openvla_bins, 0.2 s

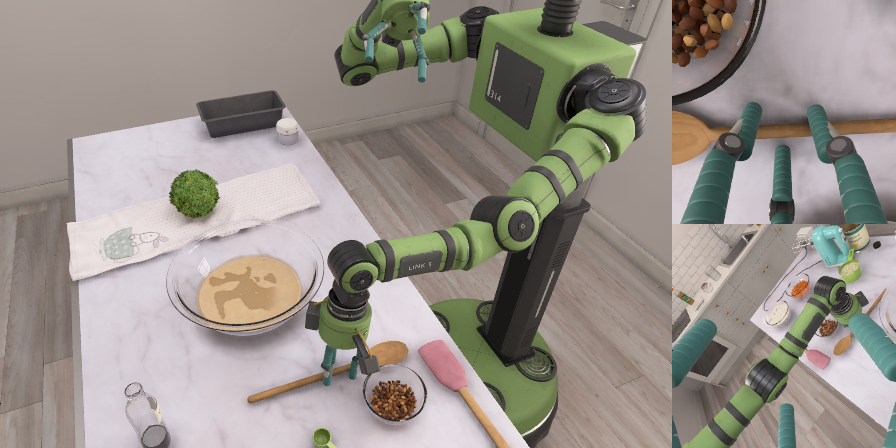R 112 -273 853, -9 85 -51, -99 0 17, 102. L 3 255 906, -10 83 54, -62 37 -69, 41. Camera 794, 0 -76 -64

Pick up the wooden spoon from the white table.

128 128 128 128 128 128 255 128 128 128 128 128 128 3
